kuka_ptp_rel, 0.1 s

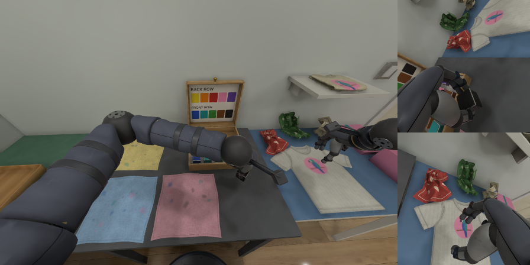R joints 118 85 -117 116 -116 66 -127, 498 -431 972, 0 0 -100, 96 -29 0, 51, tips 14 14 124, 24 80 125, 6 81 125, -9 40 66, -22 39 59. L joints 86 7 -91 111 51 -77 72, 418 -135 936, 0 0 -100, -80 59 0, 31, tips 15 -24 124, 24 -70 125, 6 -70 125, -10 -43 56, -22 -42 51. Torso joints 651. Base. Head 5 42. Camera 133 7 1370, 74 7 -67, 9 -100 0

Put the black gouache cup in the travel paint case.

R: PTP_REL {A1 -0.08, A2 0.03, A3 -0.07, A4 0.10, A5 -0.16, A6 -0.08, A7 0.14}
R: GRIP(51.5)
L: PTP_REL {A1 -0.20, A2 -0.90, A3 0.29, A4 -2.07, A5 -0.40, A6 -1.47, A7 1.71}
L: GRIP(16.5)
SET_torso({t1 1.1})
